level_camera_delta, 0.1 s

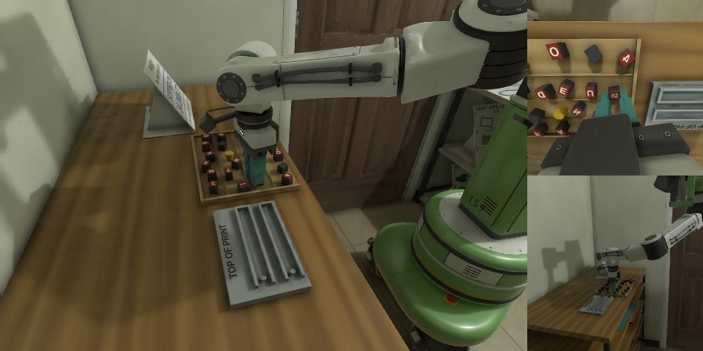R -16 380 523, 0 100 0, 43 0 -90, 19. Base. Camera 412, 0 59 81, 100 0 0

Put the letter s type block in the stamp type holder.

R500497500500500500481 B500500500
